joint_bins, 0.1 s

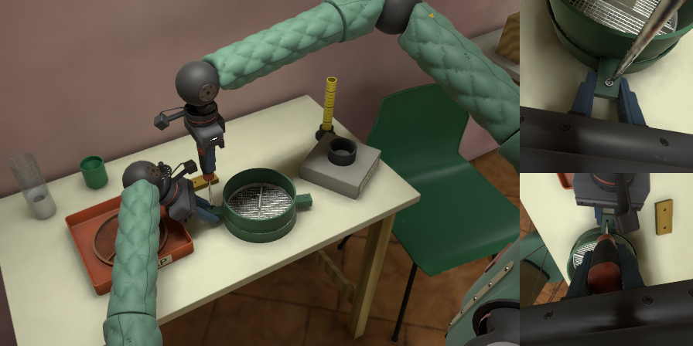R joints 113 19 -103 92 111 -84 5, 773 70 202, -1 0 -100, 90 -43 -1, 28. L joints 72 35 -71 88 119 -91 -81, 775 70 27, -49 -52 -70, -73 69 0, 26. Torso joints 513. Camera 190 665 940, 43 -59 -68, -81 -59 -1

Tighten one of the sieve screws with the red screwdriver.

126 128 131 128 126 126 88 0 128 128 128 128 128 128 128 0 128
